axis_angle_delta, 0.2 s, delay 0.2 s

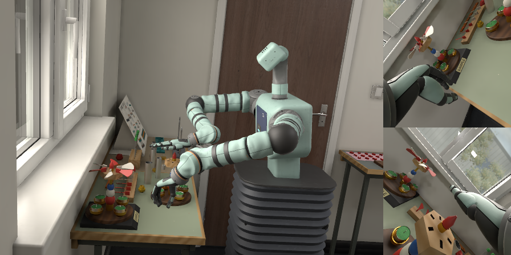R 492 64 171, 46 2 -89, 88 7 46, 24, tips 46 87 62, 22 121 81, 4 127 89. L 500 378 113, 0 0 -100, -91 42 0, 19, tips 13 -24 105, 20 -55 105, 5 -55 105. Base. Camera 532 1634 689, -8 -97 -23, -99 6 9

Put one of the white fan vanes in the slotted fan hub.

right position: 2.4 -4.1 1.3; rotation: -0.29 0.23 0.93 15.8; index: 0.0 0.1 -0.1; middle: 0.0 0.2 -0.3
left position: -0.1 -0.1 0.0; rotation: 0.22 0.17 -0.96 0.2; gripper: 1.9; thumb: 0.0 0.0 0.0; index: 0.0 0.0 0.0; middle: 0.0 0.0 0.0
base: 0.0 0.0 0.0
